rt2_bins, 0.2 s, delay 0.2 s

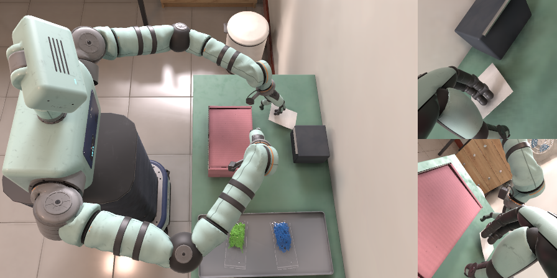R 581 -8 188, 17 3 -99, 3 100 3, 40, tips 13 13 104, 18 65 105, 4 66 105. L 664 189 49, -13 0 -99, -96 25 13, 40, tips 12 -12 104, 18 -65 105, 4 -66 105. Camera 421 -373 1152, 1 38 -93, 100 -2 1

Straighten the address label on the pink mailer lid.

0 128 128 128 128 128 128 129 128 128 128 128 128 128 128 128 128 130 127 135 124 112 128 129 128 128 128 128 128 128 128 128 128
